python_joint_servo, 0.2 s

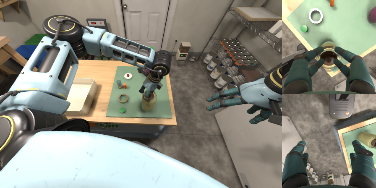R joints -12 132 29 129 -50 74 139, 348 -220 1129, 0 0 -100, 0 100 0, 112, tips 19 -66 131, 19 66 131, -19 66 131, -19 -66 131. L joints 102 28 -106 111 -90 87 63, 411 94 992, 7 19 -98, 94 -33 0, 26, tips 19 21 131, 19 -21 131, -19 -20 131, -19 20 131. Torso joints 744. Base. Head 21 57. Camera 118 24 1431, 50 19 -84, 35 -94 0
right.servo_j([-0.204, 2.306, 0.512, 2.259, -0.867, 1.287, 2.426])
right.gripper.move(0.112)
right.move_thumb(0.019, -0.066, 0.131)
right.move_index(0.019, 0.066, 0.131)
right.move_middle(-0.019, 0.066, 0.131)
right.move_ring(-0.019, -0.066, 0.131)
left.servo_j([1.778, 0.486, -1.856, 1.945, -1.564, 1.514, 1.093])
left.gripper.move(0.026)
left.move_thumb(0.019, 0.021, 0.131)
left.move_index(0.019, -0.021, 0.131)
left.move_middle(-0.019, -0.020, 0.131)
left.move_ring(-0.019, 0.020, 0.131)
torso.move(0.744)
base.move(0.000, 0.000, 0.000)
head.move(0.359, 1.001)

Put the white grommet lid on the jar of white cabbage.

left.servo_j([1.781, 0.487, -1.854, 1.943, -1.561, 1.517, 1.090])
left.gripper.move(0.024)
left.move_thumb(0.019, 0.020, 0.131)
left.move_index(0.019, -0.020, 0.131)
left.move_middle(-0.019, -0.020, 0.132)
